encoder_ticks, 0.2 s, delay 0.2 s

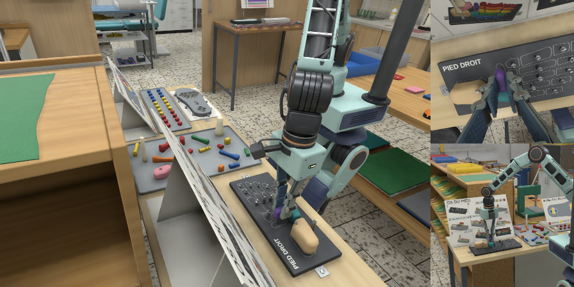R joints -32 41 14 92 -12 49 47, 437 359 930, 0 0 -100, 6 -100 0, 15. Torso joints 392. Base. Camera 764 697 1389, -34 -76 -55, -92 39 3
1688,2516,2206,3089,1910,2603,2582,15,392,0,0,2048

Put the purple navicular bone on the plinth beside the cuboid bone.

1687,2516,2205,3091,1910,2602,2583,25,392,0,0,2048
